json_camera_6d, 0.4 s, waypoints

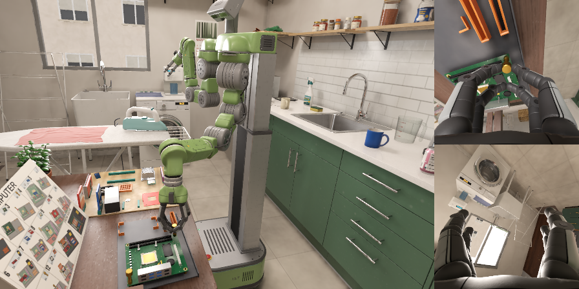R -302 -537 1825, -47 34 81, -56 59 -57, 126, tips 18 -74 147, 18 74 147, -18 74 147, -18 -74 147. L -144 276 864, -2 99 16, 100 1 1, 13, tips 19 14 146, 18 -15 146, -18 -6 143, -18 7 143. Base. Camera 1381, 4 -94 -34
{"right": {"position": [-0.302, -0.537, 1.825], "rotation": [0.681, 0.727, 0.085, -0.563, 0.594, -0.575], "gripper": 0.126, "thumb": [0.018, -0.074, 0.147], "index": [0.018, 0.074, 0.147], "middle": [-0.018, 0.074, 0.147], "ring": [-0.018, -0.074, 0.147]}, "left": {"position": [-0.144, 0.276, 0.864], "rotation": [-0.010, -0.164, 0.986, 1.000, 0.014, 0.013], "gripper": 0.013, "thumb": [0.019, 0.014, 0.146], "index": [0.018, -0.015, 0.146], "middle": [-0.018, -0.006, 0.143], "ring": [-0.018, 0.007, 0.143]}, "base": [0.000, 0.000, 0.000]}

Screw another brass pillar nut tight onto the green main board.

{"right": {"position": [-0.302, -0.537, 1.824], "rotation": [0.681, 0.728, 0.085, -0.563, 0.594, -0.575], "gripper": 0.126, "thumb": [0.018, -0.074, 0.147], "index": [0.018, 0.074, 0.147], "middle": [-0.018, 0.074, 0.147], "ring": [-0.018, -0.074, 0.147]}, "left": {"position": [-0.158, 0.273, 0.870], "rotation": [0.778, -0.006, 0.629, 0.606, 0.275, -0.747], "gripper": 0.000, "thumb": [0.019, 0.005, 0.143], "index": [0.018, -0.003, 0.142], "middle": [-0.018, -0.001, 0.141], "ring": [-0.018, 0.001, 0.141]}, "base": [0.000, 0.000, 0.000]}
